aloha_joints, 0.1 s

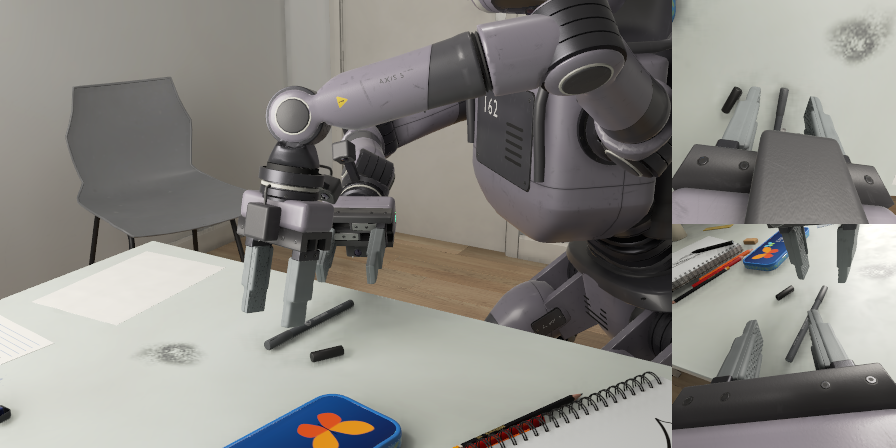R joints 76 -14 -85 67 -134 23 31, 465 305 53, 34 89 -31, 93 -36 -2, 50. L joints -52 143 35 75 115 -66 60, 564 388 47, 20 15 -97, 63 -78 0, 50. Torso joints 142. Camera 639 1170 399, -17 -93 -31, -98 19 -2
[-0.902, 2.489, 0.608, 1.308, 2.005, -1.144, 1.056, 0.53, 1.322, -0.245, -1.490, 1.166, -2.337, 0.393, 0.537, 0.53, 0.142]

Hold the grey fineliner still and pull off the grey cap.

[-0.904, 2.490, 0.609, 1.306, 2.006, -1.144, 1.055, 0.53, 1.316, -0.249, -1.488, 1.160, -2.346, 0.394, 0.539, 0.53, 0.142]
